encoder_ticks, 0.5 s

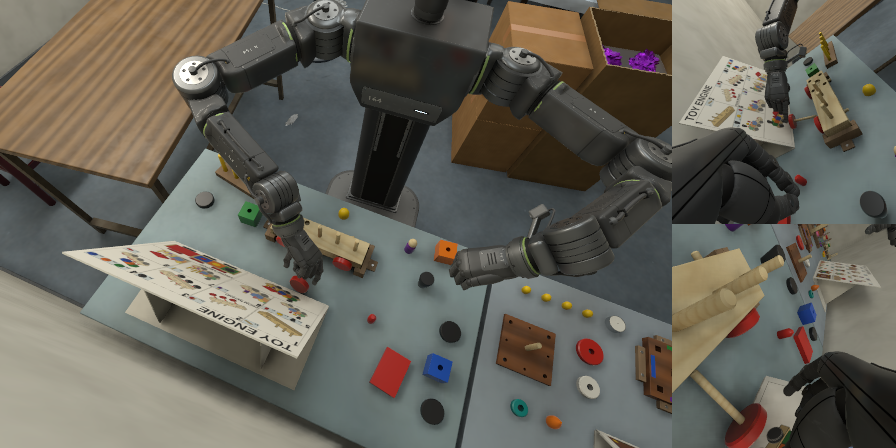R joints 80 47 -92 106 66 -40 -18, 558 -101 72, 43 -10 -90, 24 97 0, 42, tips 13 2 105, 12 77 105, 5 36 63, -9 34 55, -18 33 50. L joints 92 59 -81 99 114 -70 -37, 506 203 207, 0 0 -100, -26 96 0, 0, tips 11 -35 103, 16 -43 105, 5 -36 58, -8 -34 51, -18 -33 46. Torso joints 657. Base. Camera 788 8 801, -45 -9 -89, -30 95 6
2961,2581,1001,3252,2802,1588,1841,42,13,2,105,12,77,105,5,36,63,-9,34,55,-18,33,50,3097,2724,1128,3171,3349,1249,1628,0,11,-35,103,16,-43,105,5,-36,58,-8,-34,51,-18,-33,46,657,0,0,2048

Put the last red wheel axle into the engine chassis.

2933,2557,969,3193,2802,1642,1800,42,13,2,105,12,77,105,5,36,63,-9,34,54,-18,33,50,3097,2724,1128,3172,3349,1250,1628,0,12,-39,102,16,-40,104,5,-36,58,-8,-35,52,-18,-33,46,658,0,0,2048
